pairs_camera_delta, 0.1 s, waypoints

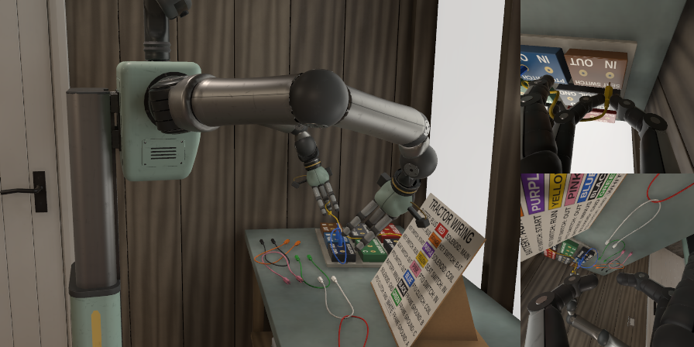R 288 122 1362, -17 64 75, -79 37 -49, 23, tips 0 -21 129, 23 102 129, 0 19 131, -23 102 129. L 244 117 2040, 36 93 8, 5 -10 99, 4, tips 0 12 144, 23 -78 145, 0 -10 146, -23 -77 145. Base. Camera 606, 1 -98 -19

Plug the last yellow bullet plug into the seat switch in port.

R: position x=+1 y=+0 z=+0 grip=-1 thumb thumb_x=+0 thumb_y=+0 thumb_z=+0 index index_x=+0 index_y=+0 index_z=+0 middle middle_x=+0 middle_y=+0 middle_z=+0 ring ring_x=+0 ring_y=+0 ring_z=+0 | L: position x=+4 y=+8 z=+1 rotation rx=+0.1 ry=+0.2 rz=-0.1 grip=-4 thumb thumb_x=+0 thumb_y=-26 thumb_z=-15 middle middle_x=+0 middle_y=+39 middle_z=-27 ring ring_x=+0 ring_y=+0 ring_z=+0 | base forward=+0 left=+0 turn_left=+0.1
